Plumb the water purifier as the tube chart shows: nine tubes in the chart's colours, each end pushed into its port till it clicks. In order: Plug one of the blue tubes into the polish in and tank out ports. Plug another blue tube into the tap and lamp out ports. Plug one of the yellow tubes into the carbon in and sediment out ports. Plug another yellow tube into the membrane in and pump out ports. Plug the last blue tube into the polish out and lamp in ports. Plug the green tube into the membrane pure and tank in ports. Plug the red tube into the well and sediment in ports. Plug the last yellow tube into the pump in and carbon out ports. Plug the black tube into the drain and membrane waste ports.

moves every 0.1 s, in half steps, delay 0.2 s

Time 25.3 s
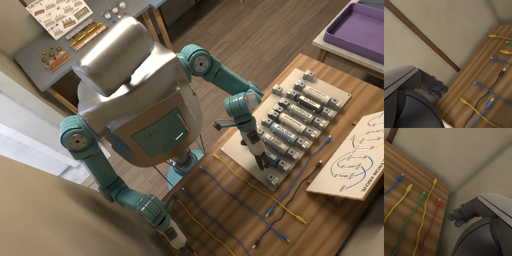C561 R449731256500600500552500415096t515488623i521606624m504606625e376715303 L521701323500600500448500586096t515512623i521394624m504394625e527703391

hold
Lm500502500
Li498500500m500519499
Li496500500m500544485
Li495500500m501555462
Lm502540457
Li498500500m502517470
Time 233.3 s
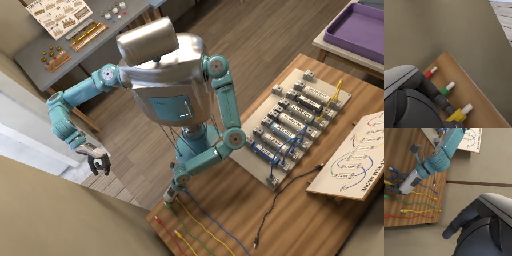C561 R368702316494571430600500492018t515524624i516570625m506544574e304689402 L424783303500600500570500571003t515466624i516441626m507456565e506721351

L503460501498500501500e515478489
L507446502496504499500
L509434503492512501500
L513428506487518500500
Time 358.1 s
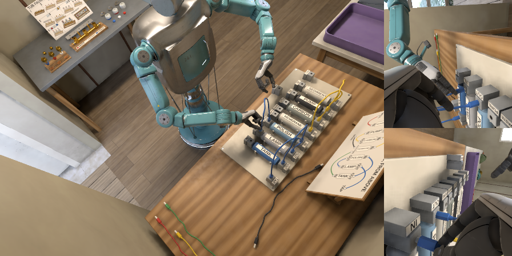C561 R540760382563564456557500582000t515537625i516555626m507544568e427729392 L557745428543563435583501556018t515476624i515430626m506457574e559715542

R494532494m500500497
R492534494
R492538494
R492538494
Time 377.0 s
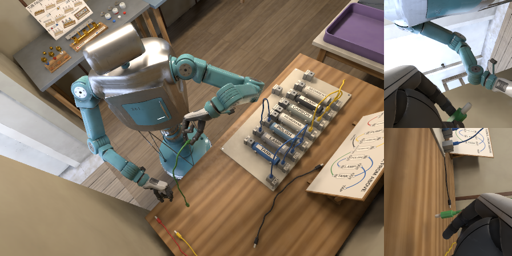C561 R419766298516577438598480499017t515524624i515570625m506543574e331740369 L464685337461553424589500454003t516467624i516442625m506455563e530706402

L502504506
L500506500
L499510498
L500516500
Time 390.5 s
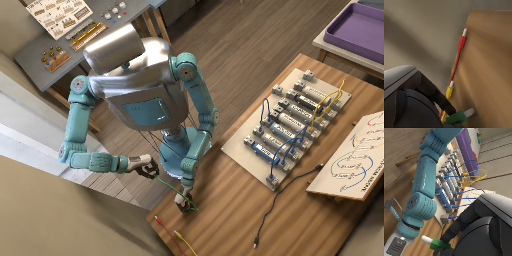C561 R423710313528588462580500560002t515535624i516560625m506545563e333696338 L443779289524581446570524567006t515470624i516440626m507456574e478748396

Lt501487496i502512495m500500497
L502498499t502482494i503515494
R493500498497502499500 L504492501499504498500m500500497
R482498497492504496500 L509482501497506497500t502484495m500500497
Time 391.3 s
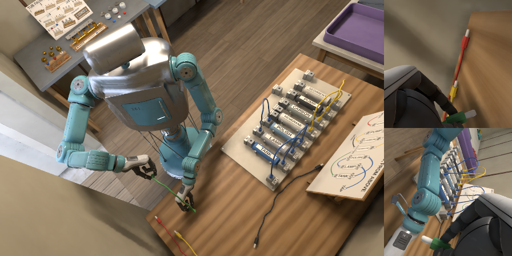C561 R420710312529586458582501558002t515535624i516560625m506545563e328697339 L444777289524580444572524565004t515468624i517443625m507456570e482747396

R431494483473518488500 L499416509490526489500
R431492477473520488500 L492414509489526487500t503485495m500500497
R434492473475520487500 L488414508487526487500
R435490471475520487500 L486412509487528487500m500499498
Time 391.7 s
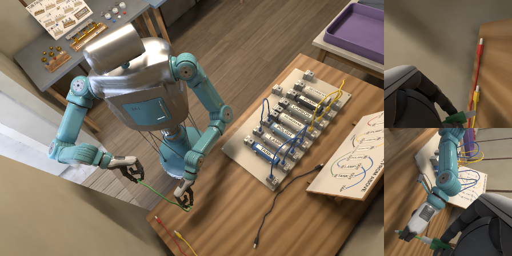C561 R407709309529575441589502546002t515535624i516560625m506545563e311702346 L446761290520573435583522551004t515468624i517443625m507456566e495741393

R442490473475518489500 L488412508489528487500
R452492476478514491500 L488412508489526487500
R466494482485510492500 L488412508487526487500
R477496489491508497500 L488412508487528487500
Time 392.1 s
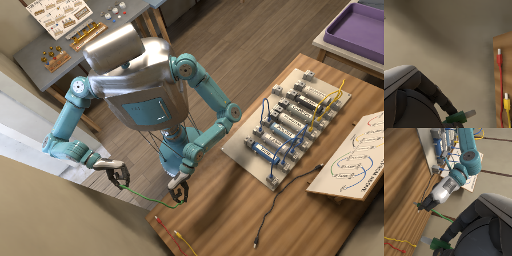C561 R393706303525559424595501532002t515535624i516560625m506545563e298705356 L443742292513565425594517531004t515468623i517443625m507455564e504731387

L488412508489528487500
R497500499 L488414508490526489500
L490424508490522489500
R500500500499500498500 L491434505491520491500
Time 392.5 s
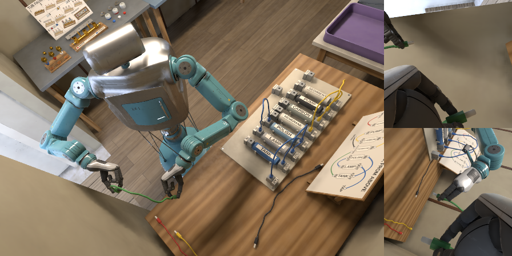C561 R386704299522550416597500525002t515535624i516560625m506545563e294706360 L440720293502556417599508507004t515468623i517443625m507455563e510720380

L495454504494514494500
R500500500500500500500 L496470501497508497500
L498486501497504499500t504485495m500500499
hold
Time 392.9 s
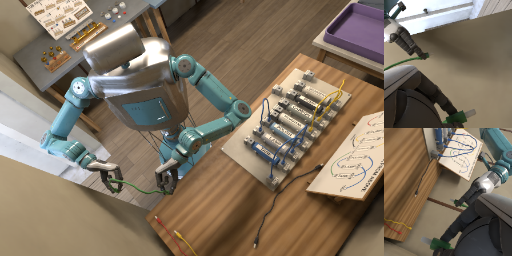C561 R386704299522550416597500525002t515535624i516560625m506545563e293706360 L438706295494551414600500493004t515468623i517443625m507455563e512712375

hold
hold
hold
hold
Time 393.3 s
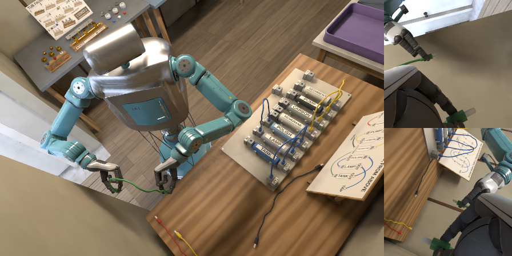C561 R386704299522550416597500525002t515535624i516560625m506545563e293706360 L438704295492550414600500491004t517468624i517443625m507455563e512711374

hold
hold
B498503504
B494508513
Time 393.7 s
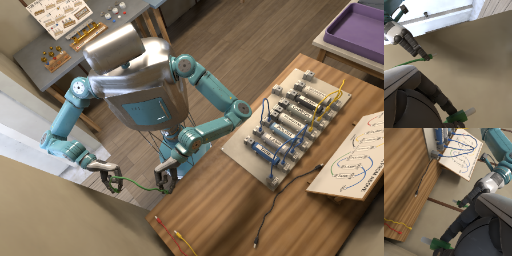C561 R386704299522550416597500525002t515535624i516560625m506545563e294706360 L438704295493550414600500491004t517468624i517443625m507455562e512711374

B489515524
B484522536
B479529547
B475534556
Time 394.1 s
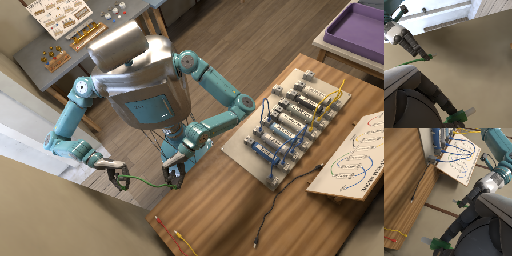C561 R397704302527550417595500530002t515535624i516560625m506545563e299706359 L449704301497550413600500497004t517468624i517443625m507455562e517711381

B471539563
B468542568
B466544572
B465544575
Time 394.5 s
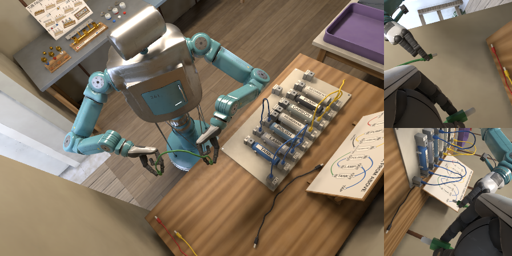C561 R429704314539550423589500545002t515535624i516560625m506545563e326706355 L481704321511550414599500512004t517468624i517443625m507455562e537711414

B465544575
B466543572
B469541567
B472537562
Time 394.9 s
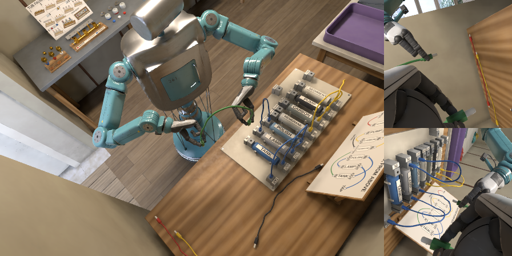C561 R478704346557550435575500566002t515535624i516560625m506545563e363706358 L526704366532550419593500537004t517468624i517443625m507455562e555711464

B475532554
B480527545
B485521534
B490514522
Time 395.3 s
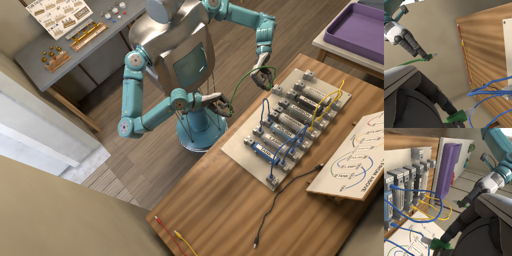C561 R506704376568550447562500579002t515535624i516560625m506545563e393706367 L549704404546550427585500553004t517468624i517443625m507455562e560711508

B496506511
hold
Lt501485495
hold
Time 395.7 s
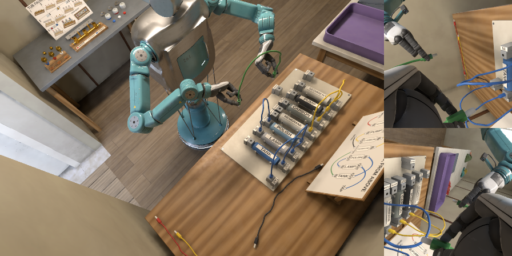C561 R514704386571550451557500582002t515535624i516560625m506545563e404706372 L556704417551550429581500558004t517468624i517443625m507455562e560711525

hold
hold
hold
hold
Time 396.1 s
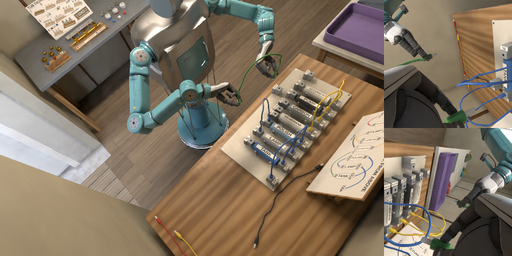C561 R513704385571550451557500582002t515535624i516560625m506545563e404706371 L555704416551550430581500558004t517468624i517443625m507455562e560711525

R496510501 L498510501
R492522503 L496522501
R489540504 L492540503499500498500
R483556506502500499500 L488554502
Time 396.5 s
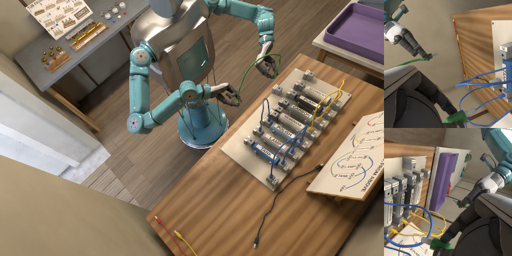C561 R513706386571550451557500582002t515535624i516560625m506545563e403706372 L555706416551550430581500558004t517468624i517443625m507455562e560711525

R483570506 L484570503497502499500
R486578503501500497500 L484580503
R497582492 L490584501499500498500
R508580485502502499500 L496582495499500496500
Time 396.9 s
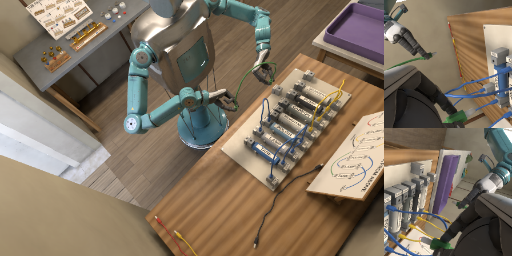C561 R510718387572550451557499582002t515535624i516560625m506545563e397710374 L552719416551548429582500558004t517468624i517443625m507455562e557717529

R520578478t502515495 L504582488
R527576472502500499500 L515578480499502498500
R530572469 L523576475497502499500
R528564470502500499500 L527574474
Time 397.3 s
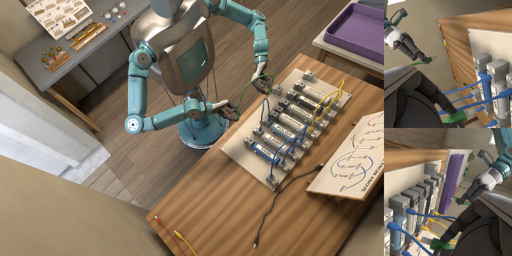C561 R512736383572550451557498582002t515535624i516560625m506545563e394716378 L553736415551547428582499558004t517468624i517443625m507455562e552723532

R525552475 L528568472499500498500
R520538478 L528560472
R514524485 L524550477499500498500
R508514491 L522536482
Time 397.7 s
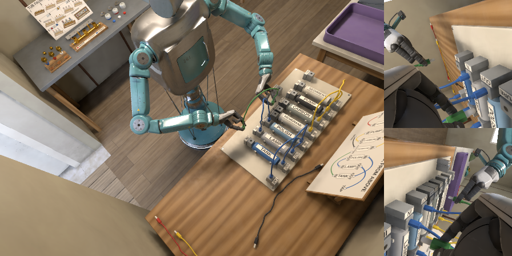C561 R518749377572550452557496582002t515535624i516560625m506545563e399719378 L558751409552546427582498557004t517468624i517443625m507455562e551726528

R503506497 L513522487
L508512491
R500500500
L502502499
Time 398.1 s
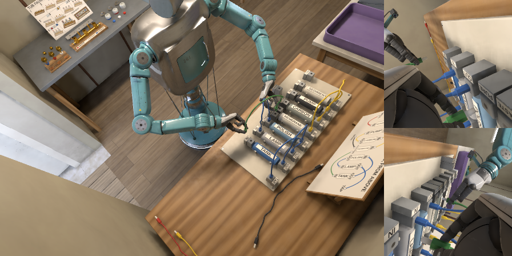C561 R520751375572550452557496582002t515535624i516560625m506545563e401719378 L562758405552545427582498557004t517468624i517443625m507455562e551725523

hold
L500500500
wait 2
L497500499
hold
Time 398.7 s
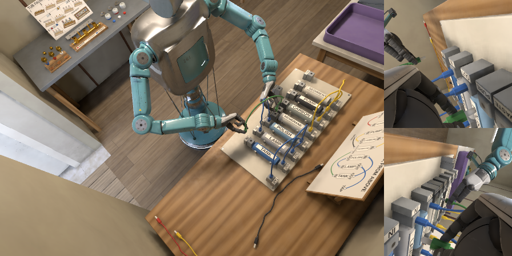C561 R520751375572550452557496582002t515535624i516560625m506545563e401719378 L563759405552545427582498557004t517468624i517443625m507455562e551725523

L499500498
hold
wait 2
L500508500496500499500
L501516502493500498500
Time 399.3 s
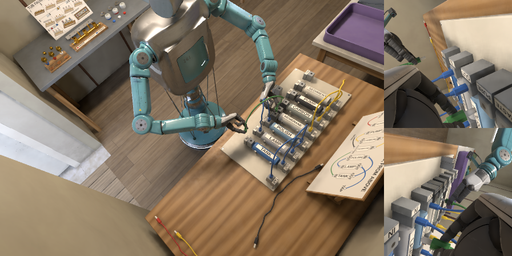C561 R520751375572550452557496582002t515535624i516560625m506545563e401719378 L562759404552545427582498557004t517468624i517443625m507455562e551725522

L501518502
L501514502
L500512500
L500512500
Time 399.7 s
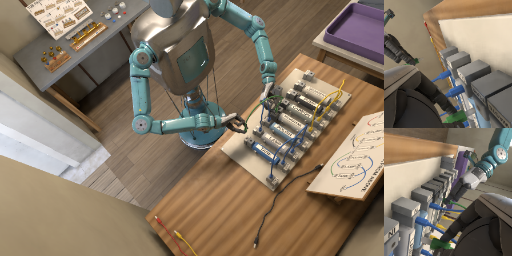C561 R520751375572550452557496582002t515535624i516560625m506545563e401719378 L562761404552543426582499557004t517468624i517443625m507455562e550726523

L500512500498500501500
L501512502
L501516504
L503516503
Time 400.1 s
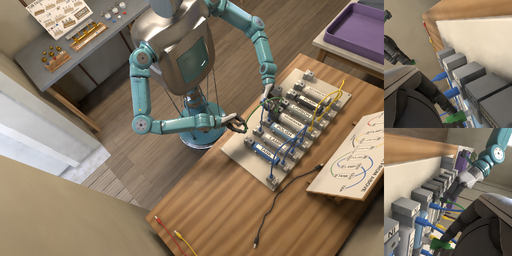C561 R520751375572550452557496582002t515535624i516560625m506545563e401719378 L563764404552542426582500557004t516468623i517443625m507455562e549727522

L503514503
hold
L501508504
hold
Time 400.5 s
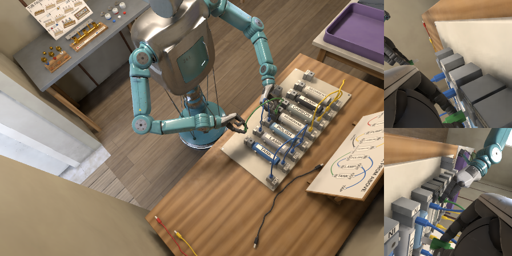C561 R520751375572550452557496582002t515535624i516560625m506545563e401719378 L563765405552541425582500557004t516468623i517442625m507455562e549728522

hold
hold
hold
Lt504485495
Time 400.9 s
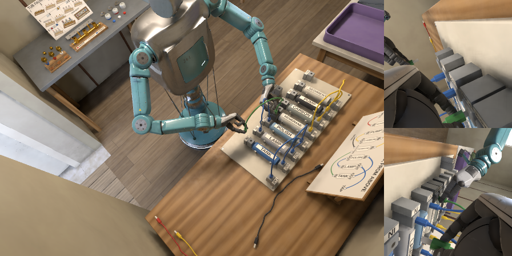C561 R520751375572550452557496582002t515535624i516560625m506545563e401719378 L563765405552541425582500557004t516467623i517442625m507455562e549728522

hold
Lt503489497i501512496
L501506502t501496499i500504499
L500502500t500501500i500499500
L500498500503500501500t500501500
L500492500506500504500t500502500i500498500
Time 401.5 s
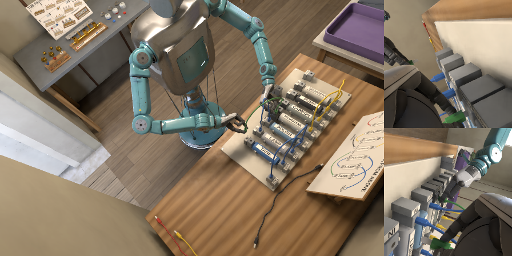C561 R520751375572550452557496582002t515535624i516560625m506545563e401719378 L563765405552542425582500557005t516468624i516442625m507455562e549728522

L501482497515500512500
L503474497525500517500
L503474497527500518500
L502478499524500515500i500498500m500500502
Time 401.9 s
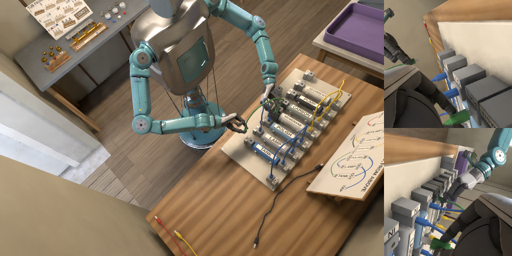C561 R520751375572550452557496582002t515535624i516560625m506545563e402719378 L563764405550548428582500557008t516470624i517440626m507455562e551726522

L500486500514500510500t500499501i500497500
Lt500500501i499497500m500501507
Lm500501504
Lm500501507
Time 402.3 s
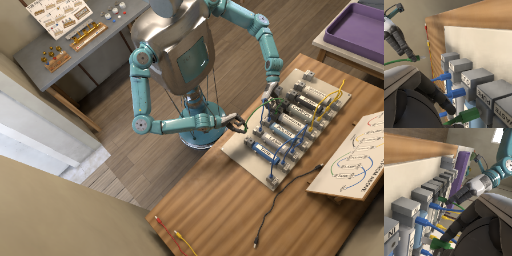C561 R520751375572550452557496582002t515535624i516560625m506545563e401719378 L563760405544564437582500557009t516470624i517437626m507455564e554720518

hold
Lm499500505
Lt500494500i500505500
hold
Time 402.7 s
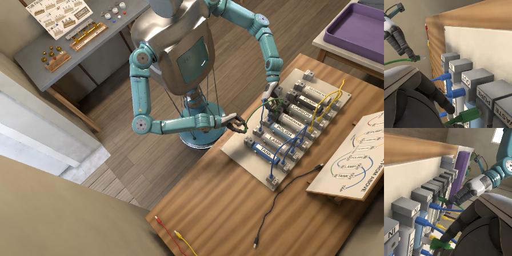C561 R520751375572550452557496582002t515535624i516560625m506545563e401719378 L563760405544564437582500557009t515470625i516436626m507457572e554720517

Li500506500m500500501
Lt499495500i500506500
Lt500495500i501506500
Lt500495500i501506500
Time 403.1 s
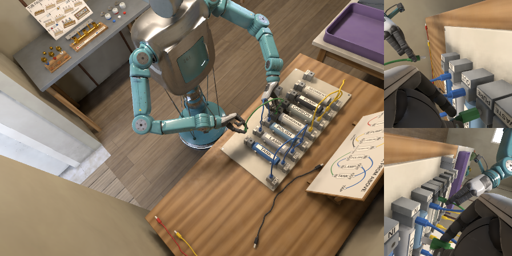C561 R520751375572550452557496582002t515535624i516560625m506545563e401719378 L563760405544564437582500557002t516465625i516441626m506456574e554720517

Li501505499
Lt501491497i502510497m500500498
L502502499t501486495i502514495m500500497
Lt501485495i502515495m500500497
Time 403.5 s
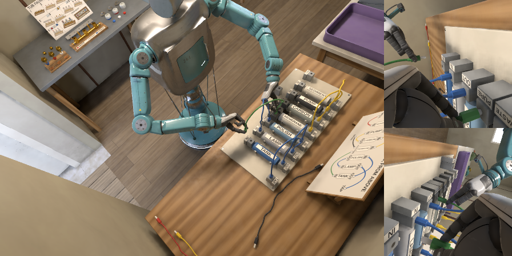C561 R520751375572550452557496582002t515535624i516560625m506545563e401719378 L563760405544564437582500557000t515463626i516444627m506456574e554720518

Lm500500497
Lm500500497
L502504499m500500497
L500506500m500500497
L501512502m500500497
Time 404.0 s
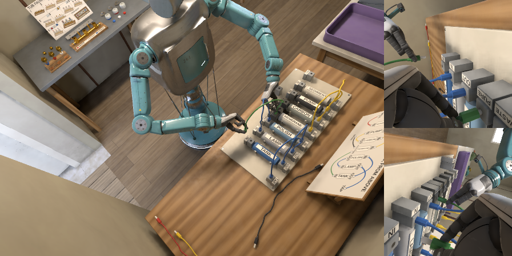C561 R520751375572550452557496582002t515535624i516560625m506545563e401719378 L563760405544564437582500557000t515463625i516445626m506456570e554720517

L504520505
L504526507m500500497
L504530507
L504534507
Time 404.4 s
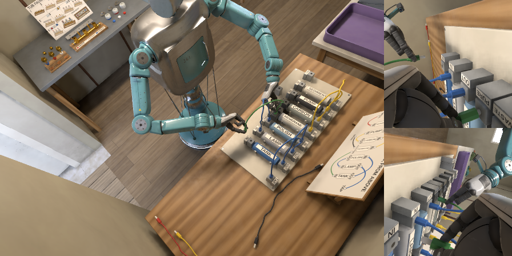C561 R520751375572550452557496582002t515535624i516560625m506545563e401719378 L563760405544563436582501557000t514463625i516445626m506456566e554721518

L505536509m500499498
L505540509
L505540509
hold
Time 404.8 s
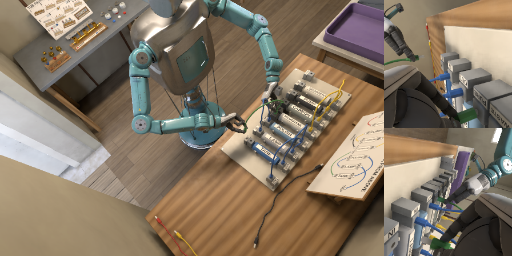C561 R519751375572550452557496582002t515535624i516560625m506545563e401719378 L563761405544562435582501557000t512462625i516444627m506456563e553721518

hold
Lt504487496
R505502496 L506526504t504494498i502509497m500500502
R508506493 L503520503504500501500t503505499i500496499m500501504
R513510489499500498500 L501512504t503513500i499488499m500501509
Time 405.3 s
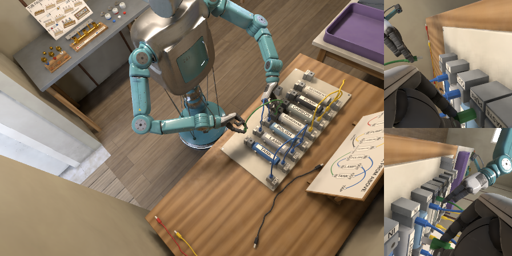C561 R519751375572550452557496582002t515535624i516560625m506545563e401719378 L563762406544562435582501557000t512461625i516443627m506455563e553722519

R520516483 L496502506502500499500t503515500i500488498m500501505
R523524480 L489490510t501511500i500489498
R522526478499502498500 L480474522497500499500t500504500i500496499m500500502
R519526481 L476470535i500499500
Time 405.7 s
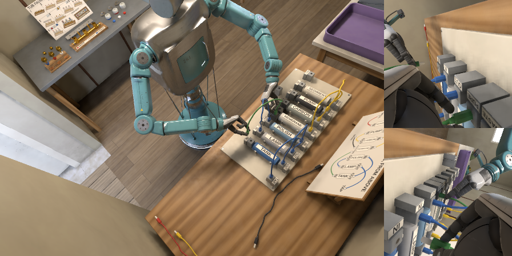C561 R523754373572549452557496582002t515535624i516560625m506545563e404719378 L562763407544563436582501557014t515474624i515432625m506456570e553722519

R515520487 L472462547i500502501m500500502
R508514493 L467456553m500500502
L471450552m500500502
R499502498 L482450546m500500502
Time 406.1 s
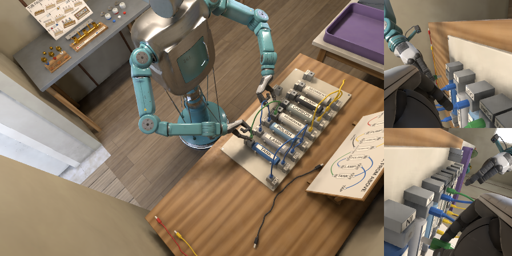C561 R526759369573548451558496581002t515535624i516560625m506545563e409719378 L557756415544562435582501557018t515476624i515430625m506457572e555720528

L492460532
L497474518
L498488507
L499496503
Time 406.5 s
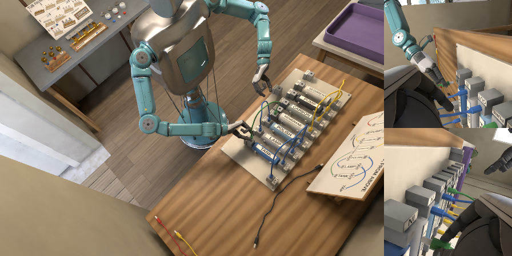C561 R527759369573548451558496581002t515535624i516560625m506545563e409720378 L553746424544562435582501557017t515476624i516431625m506457574e556716538

hold
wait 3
L502502499
R499502498
hold
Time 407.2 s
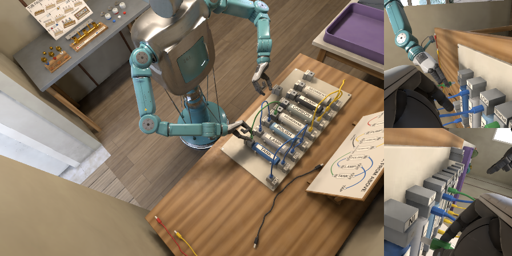C561 R526759369572548451558496581002t515535624i516560625m506545563e409720378 L553745424544562435582501557017t515476624i516431625m506457574e557715539

hold
hold
R499508503501498502500
R499514503503498503500
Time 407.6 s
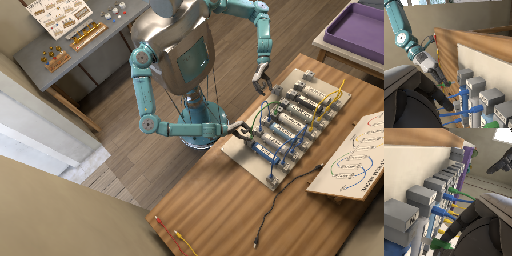C561 R526759368572548451558496581002t515535624i516560625m506545563e409720379 L553745424544562435582501557017t515476624i516431625m506457574e557715539

R499516503
R500514500
R500514500
R500512500
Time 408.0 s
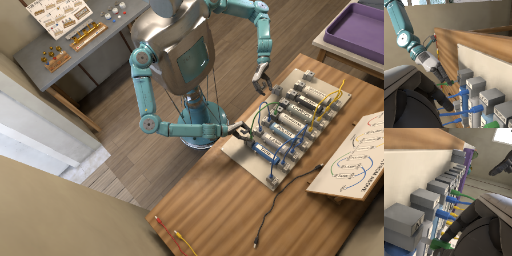C561 R526762369572550452557496582002t515535624i516560625m506545563e410721379 L553745424544562435582501557017t515476624i516431625m506457574e557715539

R497512499
R497514499
R497516499
R497518497
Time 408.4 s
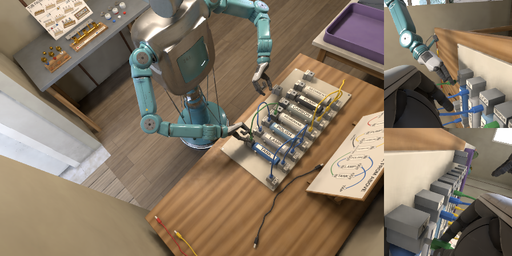C561 R526764369572550452557495582002t515535624i516560625m506545563e410722380 L553745424544562435582501557017t515476624i516431625m506457574e557715539

hold
hold
hold
hold
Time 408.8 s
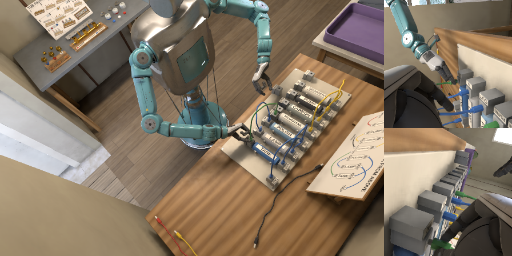C561 R526765369573549452557495582002t514535624i516560625m506545563e410724382 L553745424544562435582501557017t515476624i516431625m506457574e557715539

hold
R497506499t501507498i501491497
R497504499t501500500i500499500
R499502498t500499500i500501500
R502496499501498502500t500498500i500501500
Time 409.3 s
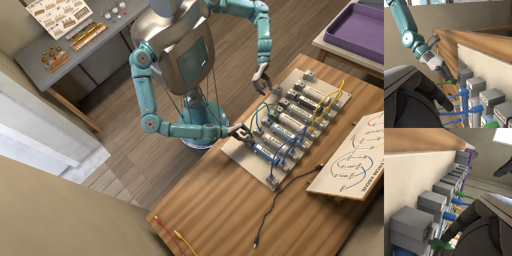C561 R526765369573550452557495582003t514535624i515561625m506545563e410724381 L553745424544562435582501557017t515476624i516431625m506457574e557715539

R504484501503496509500t500498500i500501500
R506474500506496519500t500498500i500501500
R506472500508498523500
R504476501507498521500
